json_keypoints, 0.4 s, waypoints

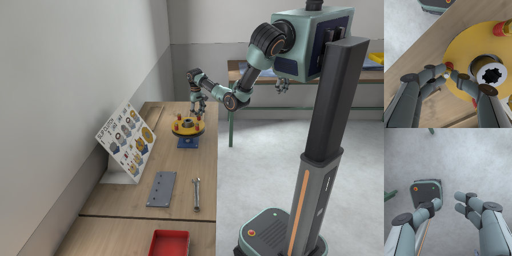R 362 -322 1040, 0 0 -100, 0 -100 0, 22, tips 0 -20 145, 12 19 146, -12 19 147. L 534 215 998, 0 -6 -100, -9 99 -6, 6, tips 0 12 145, 12 -11 147, -12 -10 146. Base. Camera -561 1053 1699, 70 -51 -50, -60 -80 -4
{"right": {"points": [361.9, -322.4, 1159.9, 361.9, -301.0, 1040.0, 362.0, -342.9, 1039.9], "thumb": [0.0, -20.1, 145.1], "index": [11.5, 18.7, 146.3], "middle": [-11.5, 19.2, 146.9]}, "left": {"points": [534.2, 222.4, 1117.3, 532.8, 228.0, 996.7, 535.1, 202.4, 998.3], "thumb": [0.0, 12.1, 145.0], "index": [11.5, -11.2, 146.8], "middle": [-11.5, -10.3, 146.5]}, "base": [0.0, 0.0, 0.000]}

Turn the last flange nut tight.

{"right": {"points": [362.3, -322.4, 1159.8, 362.3, -301.1, 1039.8, 362.5, -343.0, 1039.7], "thumb": [0.0, -19.7, 144.7], "index": [11.5, 18.0, 145.8], "middle": [-11.5, 18.9, 146.6]}, "left": {"points": [534.5, 220.8, 1116.3, 533.0, 224.2, 996.0, 534.6, 204.3, 997.0], "thumb": [0.0, -19.6, 125.2], "index": [11.5, 16.9, 130.8], "middle": [-11.5, 13.7, 133.5]}, "base": [0.0, -0.1, 0.000]}
